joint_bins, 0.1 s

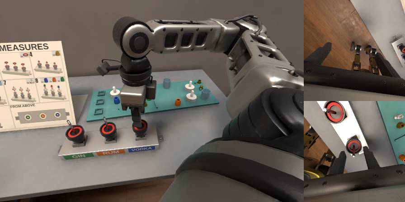R joints 101 68 -88 136 102 -95 33, 300 -229 1004, 0 0 -100, 58 -81 0, 44. L joints 140 40 -122 83 -54 99 -145, 452 251 1178, 0 0 -100, 0 -100 0, 110. Torso joints 401. Base. Head -47 41. Camera 97 -62 1283, 51 -56 -65, -74 -68 0

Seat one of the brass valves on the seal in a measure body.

134 132 135 122 137 118 110 74 128 128 128 128 128 128 128 255 128 128 128 128 128 128
